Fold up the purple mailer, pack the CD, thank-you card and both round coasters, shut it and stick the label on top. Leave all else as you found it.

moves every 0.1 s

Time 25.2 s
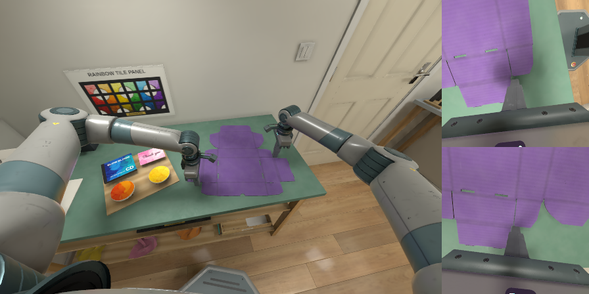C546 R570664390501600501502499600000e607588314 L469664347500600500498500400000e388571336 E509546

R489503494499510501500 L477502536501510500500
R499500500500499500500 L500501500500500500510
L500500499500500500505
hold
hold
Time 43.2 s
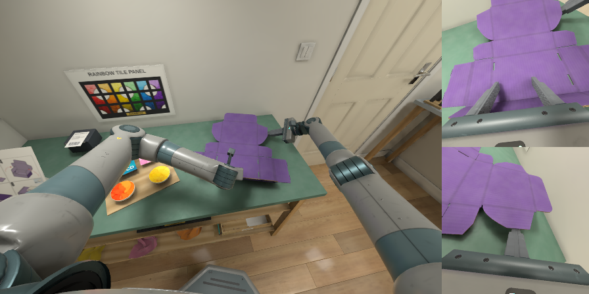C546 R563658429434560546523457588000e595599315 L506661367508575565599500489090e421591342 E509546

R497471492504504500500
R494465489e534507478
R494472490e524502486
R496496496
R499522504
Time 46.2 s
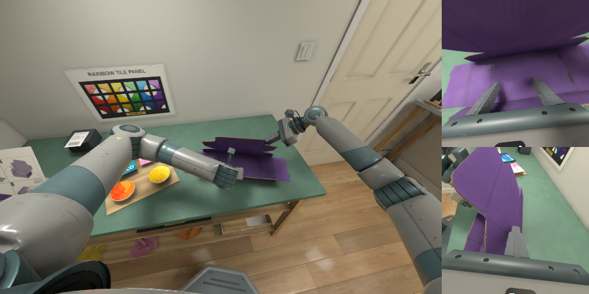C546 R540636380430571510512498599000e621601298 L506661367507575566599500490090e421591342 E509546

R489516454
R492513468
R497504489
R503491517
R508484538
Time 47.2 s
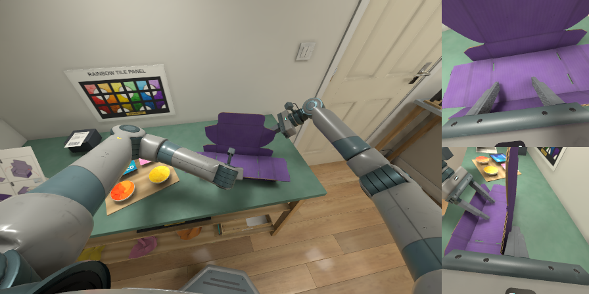C546 R543635396430570510511497599000e613598306 L506661367507575566599500489090e421591342 E509546

R510512552509501499500
R509518547512501498500
R507523543514501498500e474496516
R507527540516501497500
R506528539517501497500
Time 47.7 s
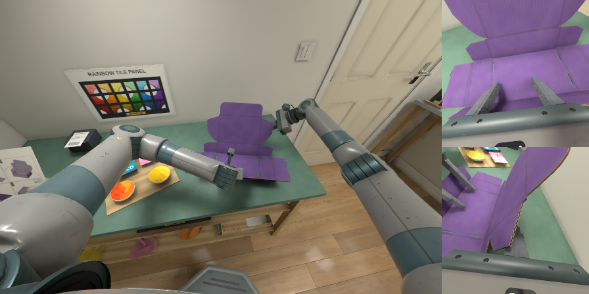C546 R546643414430569521511481598000e602595314 L506661367507575566599500489090e421591342 E509546

R507529538517501497500
R506526534515501498500
R504518523
R502509512506501499500
hold
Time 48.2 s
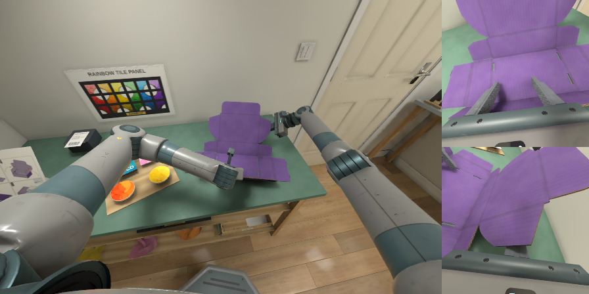C546 R547651424431566531511467594000e593595318 L506661367507575566599500489090e421591342 E509546

R501501501
hold
hold
R506505491495500497500
R512509482489500494500
R518513475484501491500
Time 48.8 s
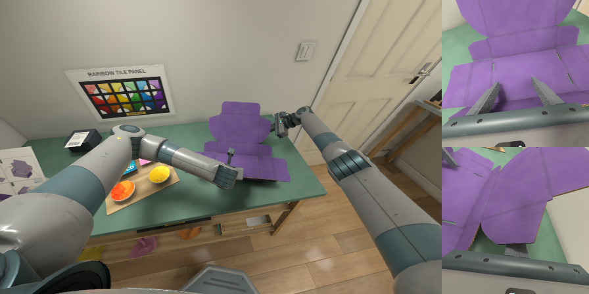C546 R549652422433568529510470595000e593595318 L506661367507575566599500489090e421591342 E509546

R520514471482501490500
R521515470481501490500
R520515469481501490500
R517516467483501491500
R514515463486500492500
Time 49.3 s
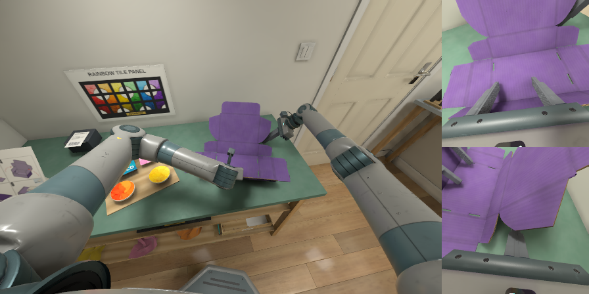C546 R557658411444582512510492599000e595592318 L506661367507575566599500489090e421591342 E509546

R513511458491500495500e532512480
R512505453
R506499450498500498500
R497492449500500498500
R485484454502499496500
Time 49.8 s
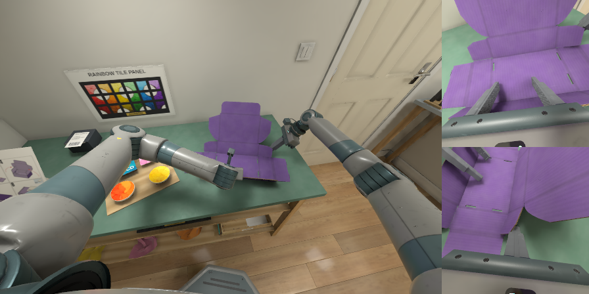C546 R560660394449586507510498599000e612599306 L506662367507575566599500489090e421591342 E509546

R476478461504499492500
R466478472503500486500
R459484482502501481500
R455496490499501478500
R455508497496501477500
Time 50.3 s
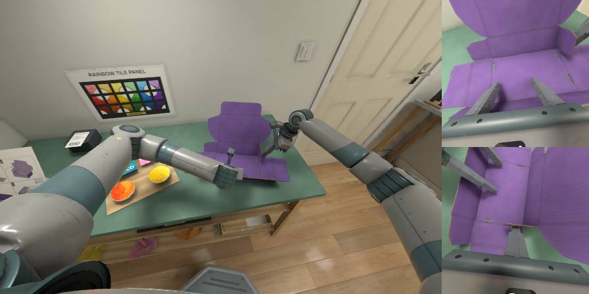C546 R548654383466594510510493599000e616598304 L506662367507575566599500489090e421591342 E509546

R459518509495501480500
R464523518495501484500
R476519517497500489500
R488510510499500495500
R503496495501500501500
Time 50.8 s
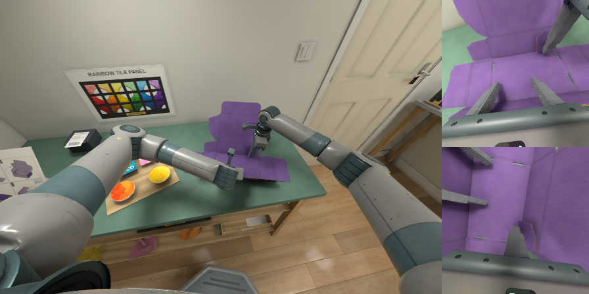C546 R536661387486599505509496599000e597595316 L506662367507575566599500489090e421591342 E509546

R515485484502500506500 L500508499
R527479482504499511500
R534478486504499516500
R539483494504499520500e550504466
R540489497503499521500
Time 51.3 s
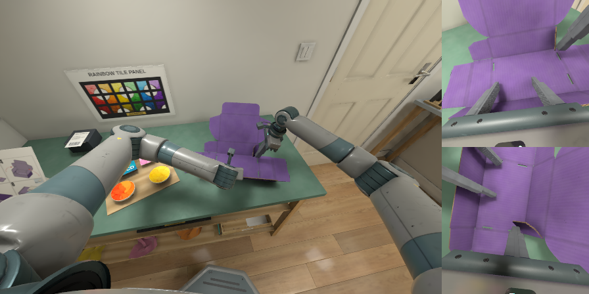C546 R545655383472596509510494599000e613597307 L506662367507575566599500489090e421591342 E509546

R542499490502499513500
R542507477501500502500
R538511464500500494500
R533512454499500490500
R527511448499500490500
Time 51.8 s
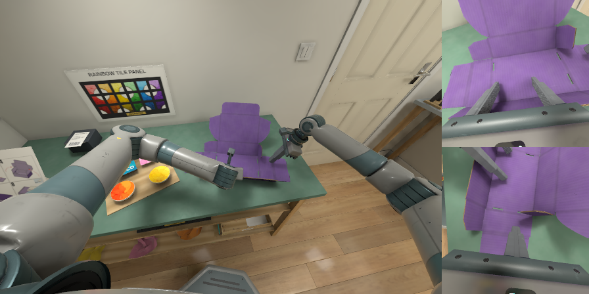C546 R561656374467594510509492599000e627598294 L506662367507575566599500489090e421591342 E509546

R522510444499501490500
R514509441501501491500
R506508440505501492500
R499508440508500494500
R492506442510500495500
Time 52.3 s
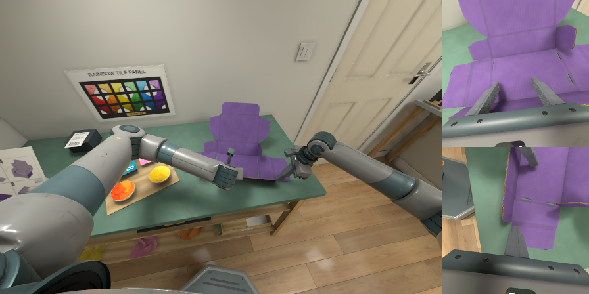C546 R567660354478597514510488599000e639599279 L506662368507575566599500489090e421591342 E509546

R477505456508500496500
R464504474505500498500
R467503502501500499500
R480501525498500500500
R491496539495500501500
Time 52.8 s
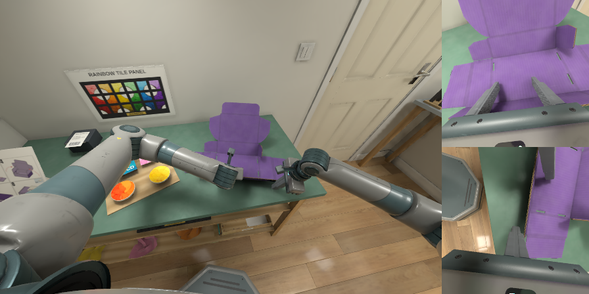C546 R558662342482596522509479597000e637603278 L506662368507575566599500489090e421591342 E509546

R494490543493500501500
R488485541492500501500
R481484538490500501500
R471487533489500502500
R464491526490500504500
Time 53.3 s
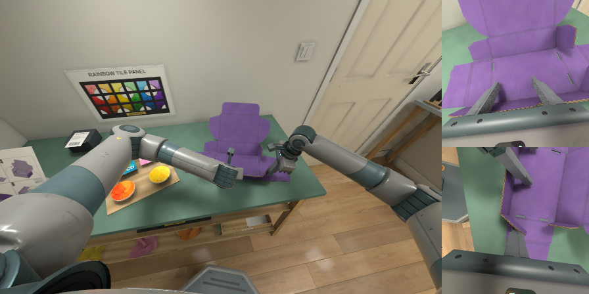C546 R552657359480597510509491599000e627600293 L506662368507575565599500489090e421591342 E509546

R458499515492500508500
R456507505495500511500
R458513491498500511500e486516501
R462514482500500509500
R474510482
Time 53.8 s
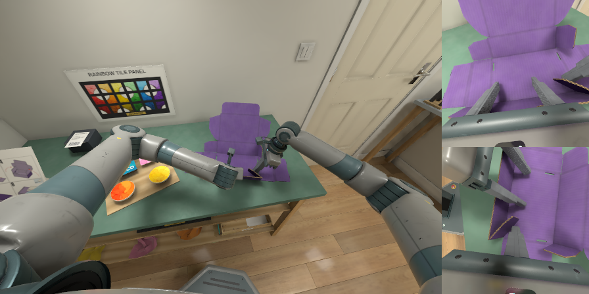C546 R536659360469595503510500600000e618604299 L506662367507575566599500489090e421591342 E509546

R487505489
R503498505500500500500
R517493516500500497500
R529489519500500493500
R536488514501500490500
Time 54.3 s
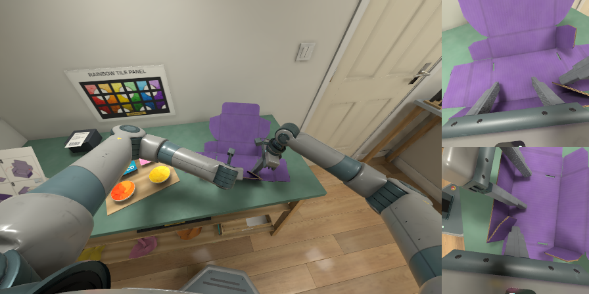C546 R536660360469595504509499600000e618604299 L506662367507575566599500489090e421591342 E509546

R540488504503500490500
R539488495505500491500
R529492493
R517495495
hold
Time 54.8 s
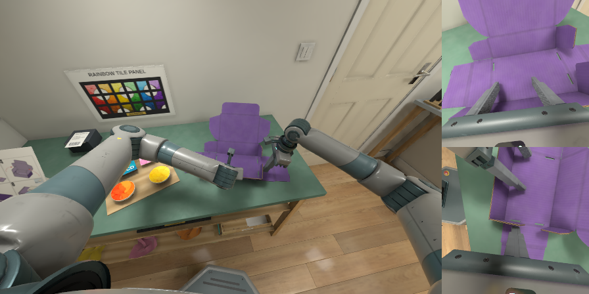C546 R550656361479597508509494599000e624599297 L506662368507575566599500489090e421591342 E509546

hold
hold
hold
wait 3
R499500501
hold
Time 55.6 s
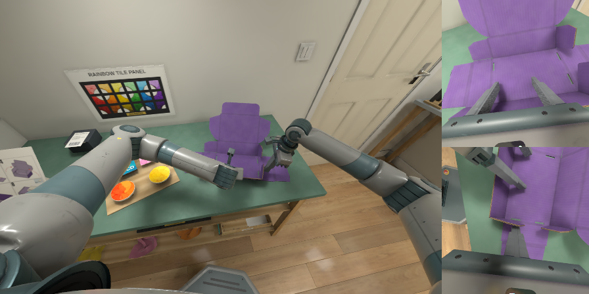C546 R551655361480598508509494599000e625599297 L506662367507575566599500489090e421591342 E509546

hold
R500500500
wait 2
R503491500499500500500 L499490488
R507482500498501501510 L498471476498499501500e505489505
R510474500497501502509 L497455463496499501500e506481508
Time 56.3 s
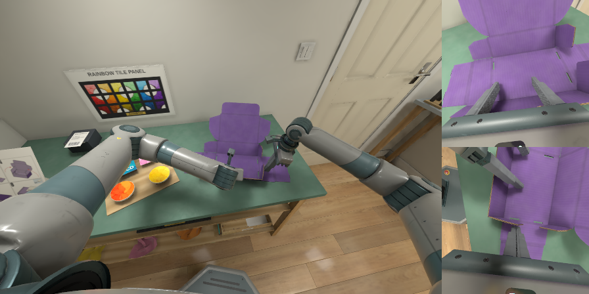C546 R551655361480598507509494599000e625598296 L506661365507576565599500489090e421591342 E509546

R511471499496501503505 L496446458495499501500e506475510
R508471500 L492454458492503503500
R505473505497500502510 L488465464490507505493
R499475510498500502500 L484479473490513507500
R493477514499500502511 L481489480490517509480
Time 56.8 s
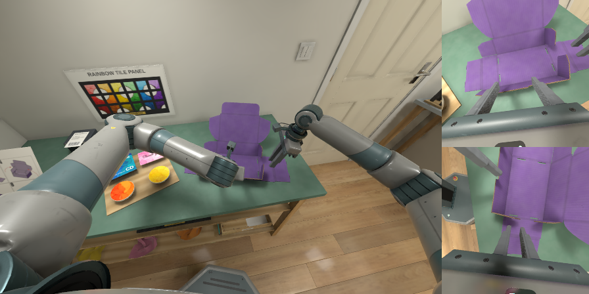C546 R554644362477597504510499599025e626592298 L503644351507581558599502485090e420581345 E509546

R489477516 L479495485491520509500
R487478517500500501511 L478498487491521510479
R485482517 L478499488491522510500e469473498
R481488517500500500508 L478499488491522510488e471474497
R478495516 L479498489491522510500
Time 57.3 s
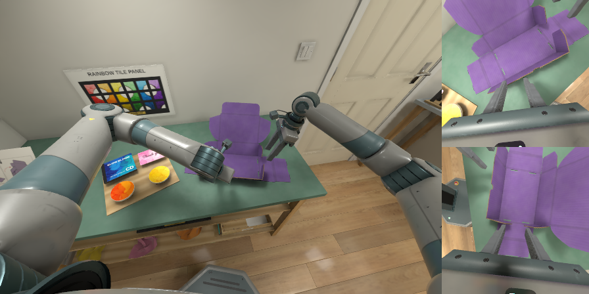C546 R550635369475597503510500599055e621588304 L495642345510589544589512455046e409572344 E509546

R475499516500500500506 L479499489491522510487
R474502515 L480502491493522508500
R474504514501500500506 L482505493495523507492
R476508512 L483509495496524506500
R478514509 L485511496498525505494
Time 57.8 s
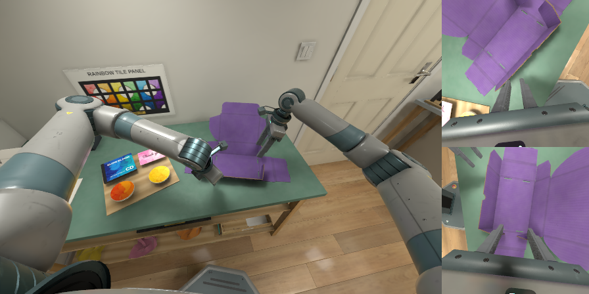C546 R540636375475597503510500599067e612588311 L487643342511594532569516429025e399565341 E509546

R479519507 L485512497498525505500
R481522505 L486512498499525504493e479492491
R481523505 L486512498499525504500
R482524504 L486512499499525504496
R481523504 L486513499499525504500
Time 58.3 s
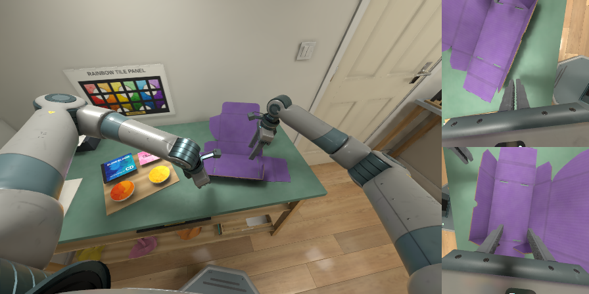C546 R532644378475597503510500599067e605592313 L482648341515595526540518410006e391562337 E509546

R483524504 L486514501500525504494
R484524502 L486516503500525503500
R486526501 L486518506501525502500
R488527500 L486519508501526501500
R489527499e489510499 L487518509502524501500
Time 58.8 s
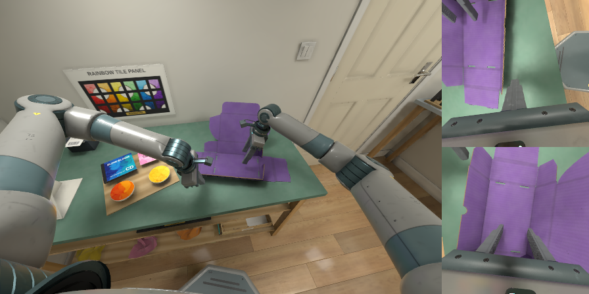C546 R527653379475597503510500599067e599597314 L477654343519596520510519402000e384561334 E509546

R493524498 L491515508502518501500
R497520498 L496512507
R500516499 L499510506
R501514499 L501507505
R500510499 L501504504500500500500
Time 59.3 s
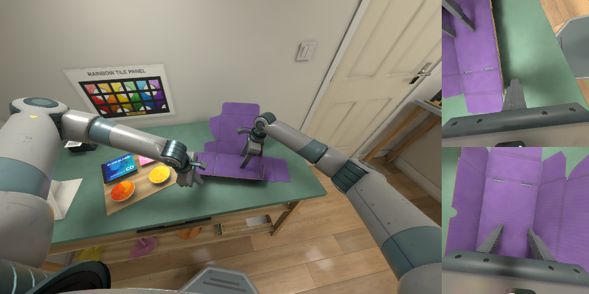C546 R524663379475597503510500599067e597601313 L474661346522596518491520403000e381563332 E509546

L501502502
hold
hold
L500500500
hold
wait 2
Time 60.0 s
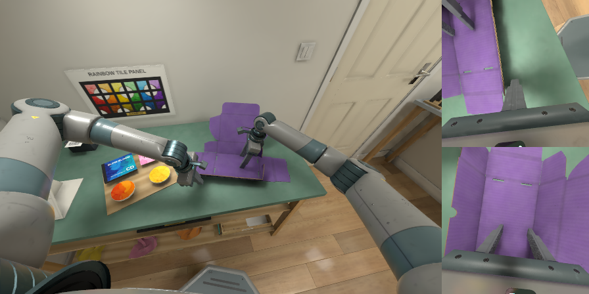C546 R524663380475597503510500599067e597601314 L474662348522596518491520403000e382563333 E509546

L501499500
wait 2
L499499515499501500500e502493502
L499499530498501500500e505490504
L502495541496501500500e511484508
L509490541493500500500
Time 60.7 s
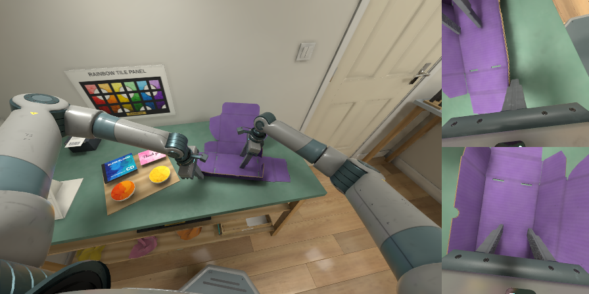C546 R524663380475597503510500599067e597601314 L474661354522596516490518402000e383560334 E509546

L517485538491500501500
L526482532490500501500
L535483525490500500500
L541489516490500498500
L544500506491500494500
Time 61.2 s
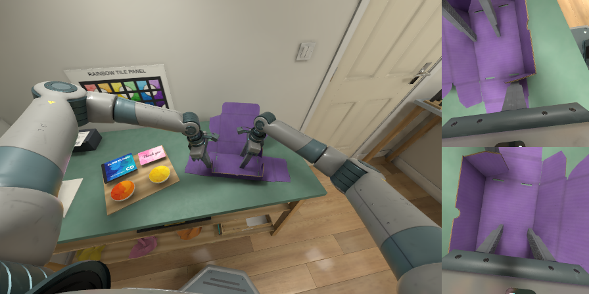C546 R524663380475597503510500599067e597601314 L485655367522597501490504401000e395556340 E509546

L544508497493500490500e524519509
L539514484496500489500e513521504
L533514475498500490500e508517502
L522510476e505512501
L511505487e501506500
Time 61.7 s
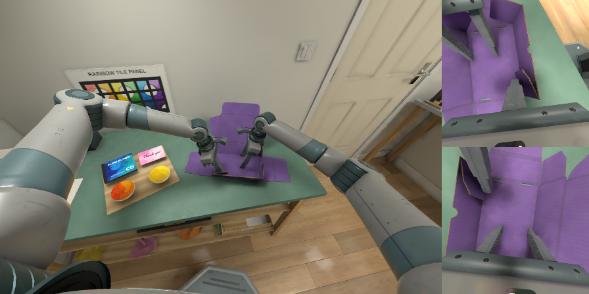C546 R524663380475597503510500599067e597601314 L498660361533594496489500401000e401562343 E509546

L498498505500500500500
L487493519501500503500
L475489525502500507500
L467488521503500510500
L461487512505499510500
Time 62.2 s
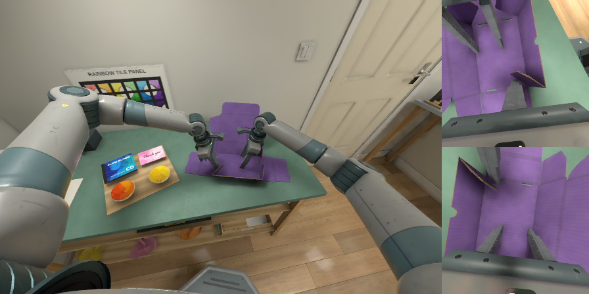C546 R524663380475597503510500599067e597601314 L491657367527596498490501401000e400559342 E509546

L458488504505499507500
L456494510499500501500e470492487
L455501521492500495500
L460507536489500491500
L466508547490500489500
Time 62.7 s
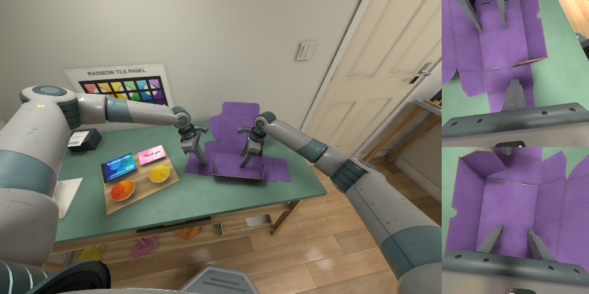C546 R524662380475597503510500599067e597600314 L475655374529596493490496401000e389557338 E509546

L473508554493500489500
L478508558497499489500
L490507561500499488500e519528506
L501507562503499488500e529528510
L509506563505499488500e538528512
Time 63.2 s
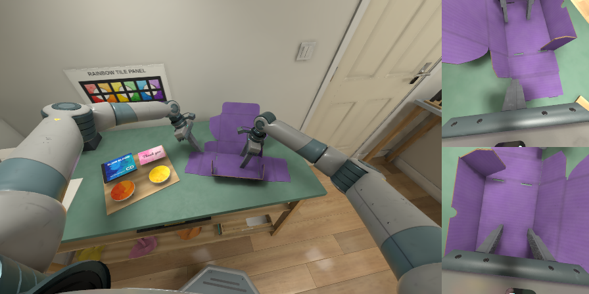C546 R524662380475597503510500599067e597600314 L469659398544589490489494401000e392569338 E509546

L516505561505499488500e548529514
L529505547504499491500
L539504528503499494500
L532503499
L515500474
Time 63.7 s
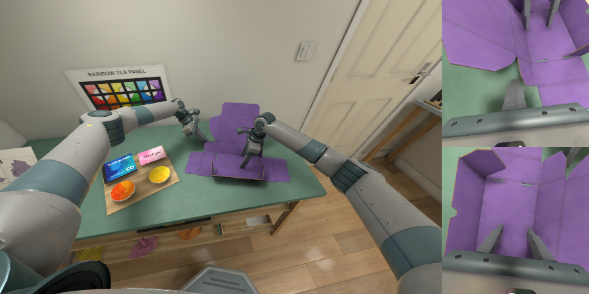C546 R524663380475597503510500599067e597601313 L479661410553585493490499401000e407578342 E509546

L502496458503500501500e458487488
L500490451503500501500
L508482453504500504500
L517476458505500507500
L528477467506500513500
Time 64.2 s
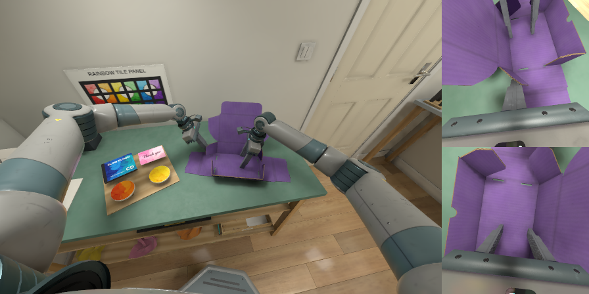C546 R524662380475597503510500599067e597600314 L482656394548588499490504401000e393569338 E509546

L536484474505500519500e535457519
L541497481504500523500e560462526
L543508487502499524500
L542519499500499521500
L538525509499499517500
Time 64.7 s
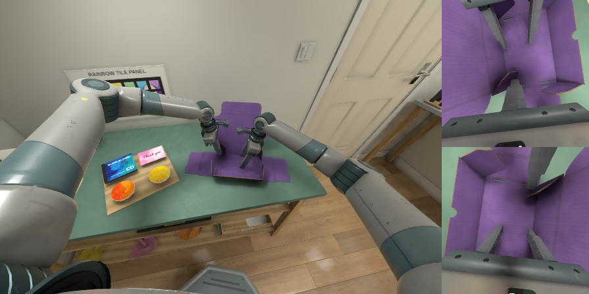C546 R524663380475597503510500599067e597601314 L497657389521598503490505401000e412556347 E509546

L527521511499499511500
L514511506
L496495496500500499500
L482484488501500494500
Re498506498 L470478490501501488500e442491489
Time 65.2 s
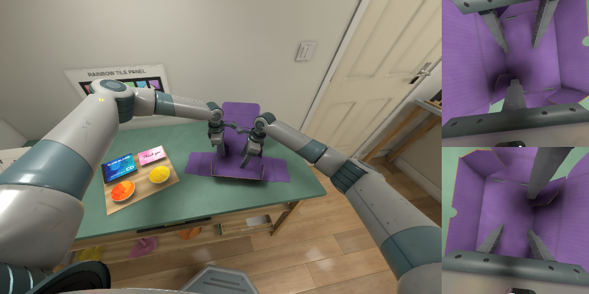C546 R524663380475597503510500599067e597601314 L499658389518598502490504401000e421558348 E509546

L464477495501501483500e431497483
L462482503500501480500
L463488508498501479500
L472494508498501484500
hold
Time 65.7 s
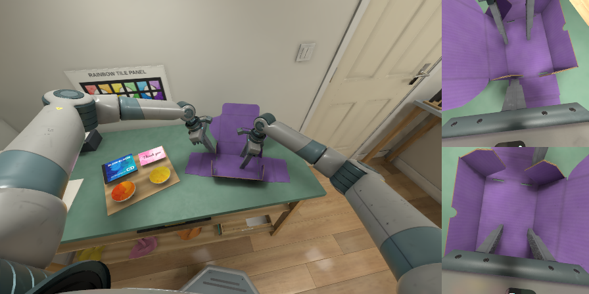C546 R524664380475597503510500599067e597601313 L486653390541591501490506401000e397561341 E509546

L494498502
hold
hold
hold
hold
L493500498498493502500
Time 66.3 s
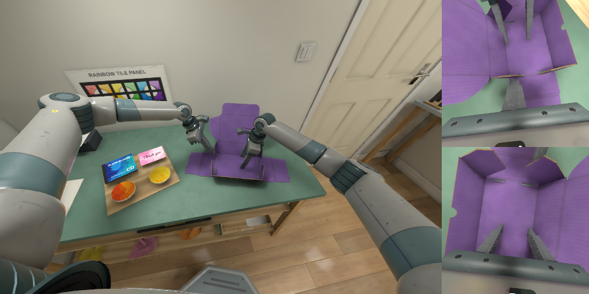C546 R524664380475597503510500599067e597601313 L485653390543590501490506401000e394563339 E509546

L486500496496486504510
L480500494494480506508
L478501492493478506503
L477501493493477506500
Re498505498 L476501493493476507513e495486498
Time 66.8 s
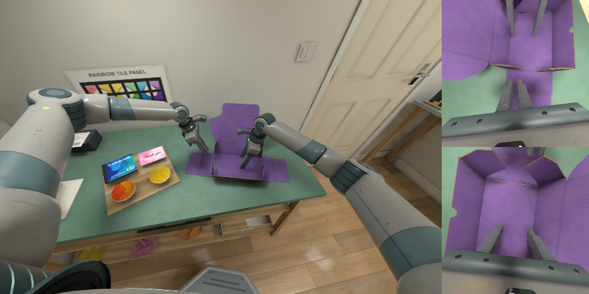C546 R524664380475597503510500599067e597601314 L478653388536593504514499401013e390559338 E509546

L477500493493476507500e497484499
L477500492492476507506
L478501492492477507500
L481501493493477506508
L485502493494476506500
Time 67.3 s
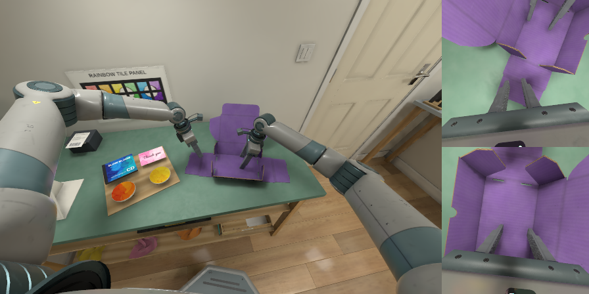C546 R524664380475597503510500599067e597602313 L469654385527596505545492411033e388554337 E509546

L491503494494476505508
L494503494494476505500
L496504494495476505509e510495505
L496503495495476505500e510495505
L496503495495475504508e510495505
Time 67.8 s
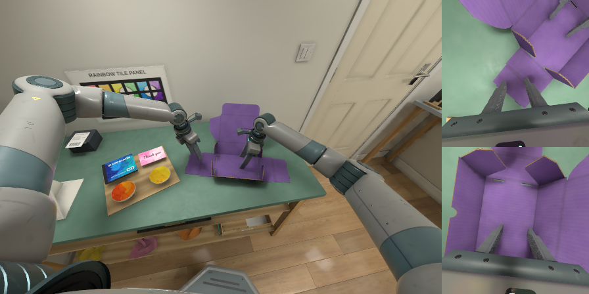C546 R524664380475597503510500599067e597602314 L466655383519598505570490429050e390551338 E509546

L496503494495475504500e510497505
L496503494495475504509e510497505
L496504494495476504500e510499505
L496504494495476504509e511497505
L496504494495476504500e511498505
